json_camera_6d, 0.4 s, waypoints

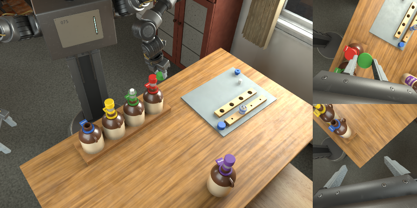R -544 121 1007, 25 60 76, 16 75 -64, 110. L 20 -148 1318, 18 46 87, 79 47 -41, 43. Base. Camera 1234, 0 -65 -76
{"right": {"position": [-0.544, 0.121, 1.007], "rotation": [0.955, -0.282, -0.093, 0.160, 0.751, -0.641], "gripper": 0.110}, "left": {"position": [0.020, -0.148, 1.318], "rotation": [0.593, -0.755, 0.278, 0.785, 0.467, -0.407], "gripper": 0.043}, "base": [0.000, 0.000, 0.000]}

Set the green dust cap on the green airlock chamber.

{"right": {"position": [-0.544, 0.121, 1.007], "rotation": [0.955, -0.283, -0.093, 0.160, 0.750, -0.642], "gripper": 0.110}, "left": {"position": [-0.090, -0.124, 1.285], "rotation": [0.600, -0.739, 0.306, 0.785, 0.471, -0.403], "gripper": 0.033}, "base": [0.000, 0.000, -0.001]}
